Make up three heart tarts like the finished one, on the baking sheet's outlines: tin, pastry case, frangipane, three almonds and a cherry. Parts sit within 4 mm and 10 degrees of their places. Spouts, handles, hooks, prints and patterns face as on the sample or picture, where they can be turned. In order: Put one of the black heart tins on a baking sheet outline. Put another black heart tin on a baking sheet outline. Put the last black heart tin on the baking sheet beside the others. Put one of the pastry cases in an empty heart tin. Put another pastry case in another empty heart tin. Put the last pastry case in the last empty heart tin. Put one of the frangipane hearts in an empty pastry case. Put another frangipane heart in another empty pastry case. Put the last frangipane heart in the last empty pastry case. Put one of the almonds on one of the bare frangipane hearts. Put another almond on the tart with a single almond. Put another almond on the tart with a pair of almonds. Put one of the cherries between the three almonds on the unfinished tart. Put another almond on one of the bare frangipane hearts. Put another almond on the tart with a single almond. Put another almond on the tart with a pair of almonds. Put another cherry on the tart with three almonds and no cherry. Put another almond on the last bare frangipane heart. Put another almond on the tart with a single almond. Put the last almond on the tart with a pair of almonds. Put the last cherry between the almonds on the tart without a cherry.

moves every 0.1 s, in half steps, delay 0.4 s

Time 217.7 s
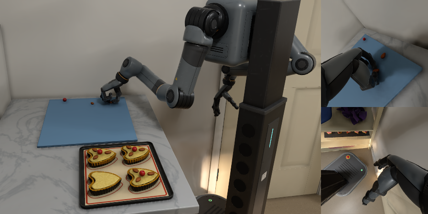C522 R591661640537585462424551540096t517487622i529606623m506607625r482607621e659586598 L445647621500600500600500499001t517467608i525444610m506456567r487459559e524611548

L514482394500510500500e536488409
L515494392500512500500
L515498392498514499500
L515500392498518499500
L515500392500520500500
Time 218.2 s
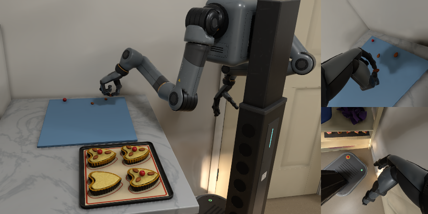C522 R591661640537585461424551540096t517487622i529606623m506607625r482607621e659586598 L447634605500600501600500494001t517467608i525444610m506456566r487459559e529609533

L515500392500522500500
L515500390500526500500
L515500392500528500500
L515498392500526500500
L515498392500526500500
